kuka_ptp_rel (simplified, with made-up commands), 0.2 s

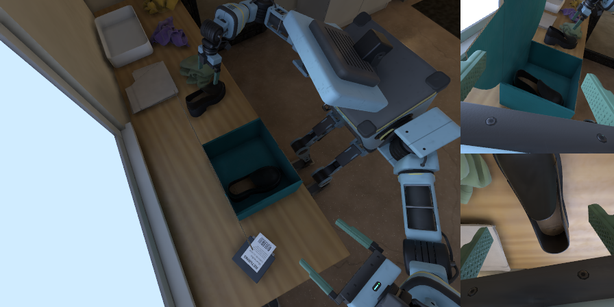R joints 146 81 -101 106 -90 87 -168, 495 -478 963, 28 -1 -96, -21 97 -7, 110. L joints 109 55 -23 75 -53 92 -38, 535 351 1225, 26 -93 -26, -97 -26 -1, 110. Torso joints 336. Base. Camera 679 298 1755, -11 -40 -91, -89 44 -9

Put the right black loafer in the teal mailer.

R: PTP_REL {A1 -2.34, A2 -0.99, A3 -0.76, A4 -0.89, A5 -0.98, A6 -2.89, A7 0.20}
L: PTP_REL {A1 0.05, A2 -0.07, A3 -0.06, A4 -0.06, A5 -0.06, A6 0.00, A7 -0.01}
